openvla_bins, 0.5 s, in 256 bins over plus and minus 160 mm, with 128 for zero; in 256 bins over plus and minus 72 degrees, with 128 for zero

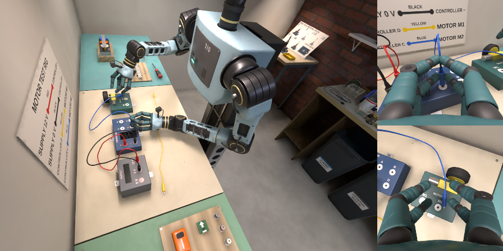R -368 -191 877, -53 80 30, -68 -60 42, 30, tips 19 -23 131, 19 23 131, -19 23 131, -19 -23 131. L -259 -22 791, -98 -5 -22, -12 -69 71, 0, tips 18 5 130, 19 -6 131, -19 -7 131, -19 14 131. Base. Camera 703, 18 -65 -74

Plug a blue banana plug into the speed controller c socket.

122 129 131 140 142 126 69 128 128 128 128 128 128 128 128 128 128 128 128 127 128 128 128 128 128 0 128 128 128 128 128 128 128 128 128 128 128 128 128 128 128
